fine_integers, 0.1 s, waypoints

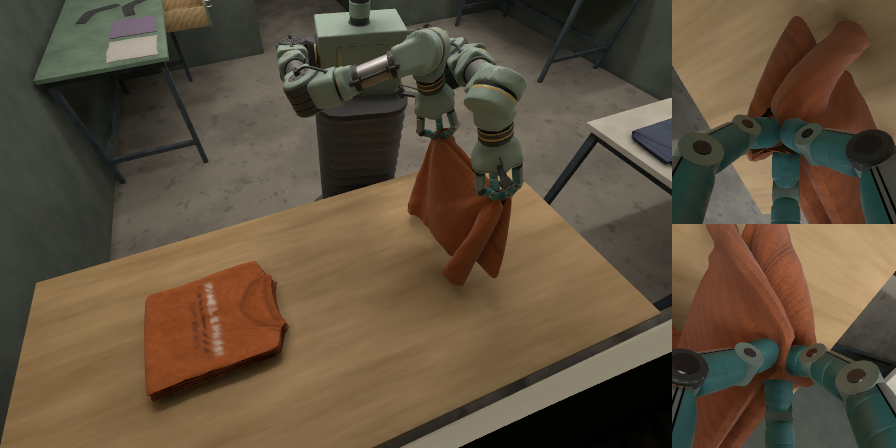R 456 147 368, -9 36 -93, -24 90 38, 4, tips 0 -12 145, 2 4 146, -13 3 143. L 681 205 369, 12 33 -94, 31 -91 -28, 3, tips 0 6 145, 6 -6 147, -12 -6 143. Base. Camera 1122 -183 893, -61 5 -79, 11 99 -2
45585,14651,36767,3951,-30120,-5871,397,0,-1220,14488,197,402,14613,-1285,334,14257,68138,20522,36935,-27863,-4116,-2441,283,0,581,14497,637,-627,14656,-1231,-556,14285,0,0,0

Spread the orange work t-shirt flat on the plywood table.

45478,14668,36792,3950,-30111,-5877,2594,0,1260,12848,-2927,-1704,11348,1490,-874,12126,68160,20515,36931,-27959,-4100,-2475,2860,0,-1945,12603,-2717,1602,11334,1432,831,12203,5,22,-4
